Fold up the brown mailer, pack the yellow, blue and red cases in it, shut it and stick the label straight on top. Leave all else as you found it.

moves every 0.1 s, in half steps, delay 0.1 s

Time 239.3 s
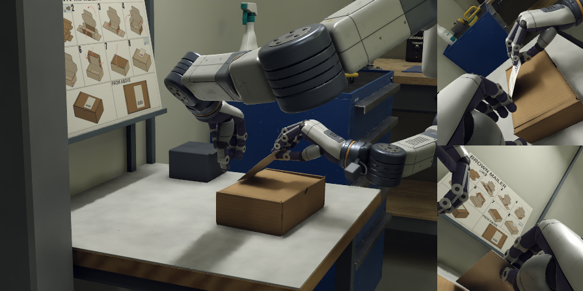C512 R531581613423547543459412523000t515544623i521554625m504553625r488545620l472550609e634574650 L505576585508598519460521411037t515479625i521428625m504427625r487427622l473425609e527522485

R515532493
R515532491500500498500
R515532491498500496500
R513532491498500494500
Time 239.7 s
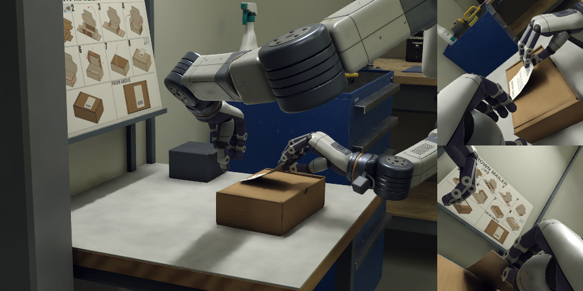C512 R534587612423547543459412523000t515544623i521554625m504553625r488545620l472550609e635574649 L505576585508598519460521411037t515479625i521428625m504427625r487427622l473425609e527522485

R510526495498500494500
R506514498
hold
hold
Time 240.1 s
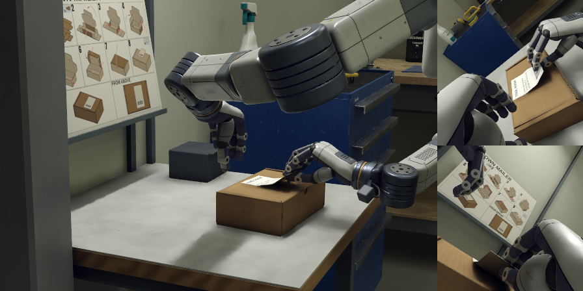C512 R536591610424550542456413524000t516544623i521553625m504553625r488546621l472550609e637574647 L505576584508598519460521411037t515479625i521428625m504427625r487427622l473425609e527522485

hold
L509510535492512505500
L520522571487524511500
R498502502498500500500 L528528594483530515500
